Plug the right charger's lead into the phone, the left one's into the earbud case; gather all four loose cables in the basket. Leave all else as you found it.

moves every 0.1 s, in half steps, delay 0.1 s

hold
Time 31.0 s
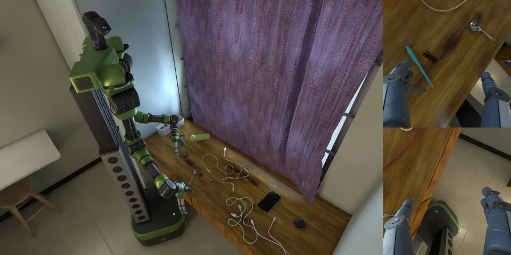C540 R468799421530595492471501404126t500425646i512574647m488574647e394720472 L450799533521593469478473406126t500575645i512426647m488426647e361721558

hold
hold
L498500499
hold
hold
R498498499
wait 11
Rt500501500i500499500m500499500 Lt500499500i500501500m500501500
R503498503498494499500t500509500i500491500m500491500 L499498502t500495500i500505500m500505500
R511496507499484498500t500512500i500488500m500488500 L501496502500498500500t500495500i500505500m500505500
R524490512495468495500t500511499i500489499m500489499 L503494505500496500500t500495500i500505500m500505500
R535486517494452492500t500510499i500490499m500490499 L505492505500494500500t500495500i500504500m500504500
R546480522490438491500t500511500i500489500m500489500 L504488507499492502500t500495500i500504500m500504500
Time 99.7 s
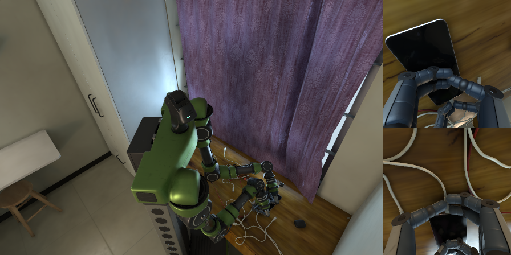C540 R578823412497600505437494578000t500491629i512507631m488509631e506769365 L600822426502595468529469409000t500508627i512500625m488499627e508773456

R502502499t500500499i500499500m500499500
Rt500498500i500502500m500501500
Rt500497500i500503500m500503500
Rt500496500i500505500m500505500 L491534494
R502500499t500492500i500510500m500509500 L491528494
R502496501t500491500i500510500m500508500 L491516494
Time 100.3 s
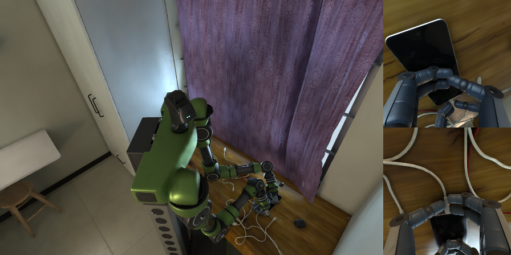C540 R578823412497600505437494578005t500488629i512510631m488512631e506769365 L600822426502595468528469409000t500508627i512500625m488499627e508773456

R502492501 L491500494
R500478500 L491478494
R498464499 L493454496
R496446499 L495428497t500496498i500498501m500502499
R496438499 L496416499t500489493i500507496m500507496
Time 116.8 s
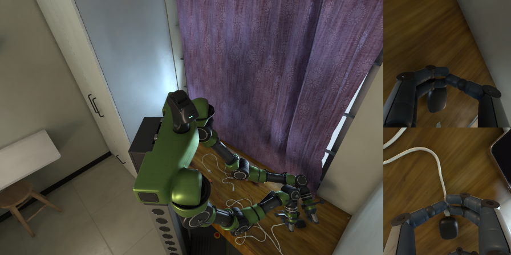C540 R610818390499600506495494600000t500491629i512507630m488509631e531759367 L647814389526587458498457410000t500505627i512495630m488495630e549757445

Lt500487490i500512492m500512492
Lt500493494i500507495m500507495
R498500499 L496500499t500497498i500503498m500503498
R498502499 L494506498t500501501i500500501m500500501
R501506498i500495498 L492516498t500504503i500497502m500497502
R504510499 L490528497t500504503i500497502m500497502
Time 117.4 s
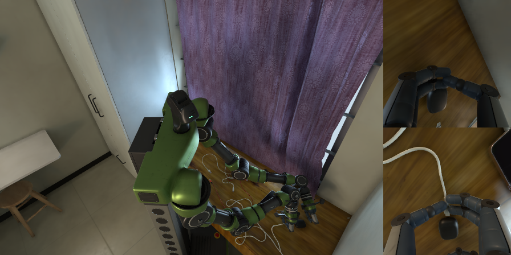C540 R610819390499600506495494600000t500491629i512507630m488509631e531759367 L646814389526587458498457410000t500502625i512497629m488497629e549757445

R507514498 L488534497t500503502
R509516498 L484532498498500499500i500499500m500499500
R507514498 L482524497
R506510500 L484512498t500496497i500504497m500504497
R502506501499500498500 L488504499t500489492i500509494m500509494
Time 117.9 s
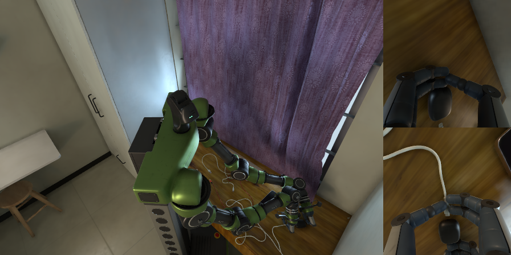C540 R611822390499600506495494600000t500491629i512507630m488509631e532758367 L644821389526587458498457410000t500505627i512495631m488495631e548758445

L492498500t500486489i500512492m500512492
Lt500491494i500508495m500508495
R498500499500500500500 Lt500497498i500504498m500504498
Lt500501501i500500501m500500501
Lt500504503i500497502m500497502
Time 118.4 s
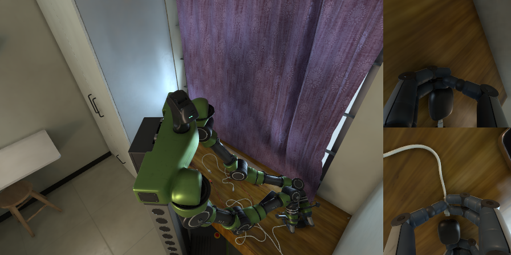C540 R612823390500600506495494600000t500491629i512507630m488509631e533757368 L643821389526587457498457410000t500502625i512497629m488497629e546758445

Lt500504502
Lt500503502i500498501
hold
Lt500501501
Lt500496497i500504497m500504497
Lt500489492i500509494m500509494
Lt500486489i500512492m500512492
Lt500492494i500508495m500507496
Lt500497498i500504498m500503498
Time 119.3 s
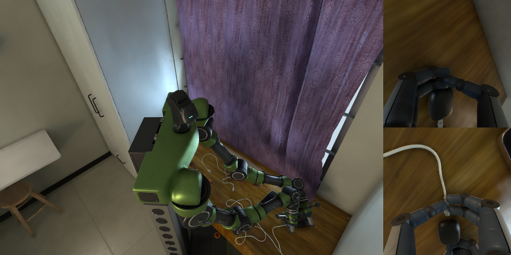C540 R612823390500600506495494600000t500491629i512507630m488509631e533757368 L643821389526587457498457410000t500502624i512498629m488498629e546758445

Lt500501500i500500501m500500501
R502498499 Lt500504503i500497502m500497502
R507498498 Lt500504503m500497502
R511498499 Lt500503502i500498501
R511498499
R511498499
R508498500 Lt500495497i500504497m500504497
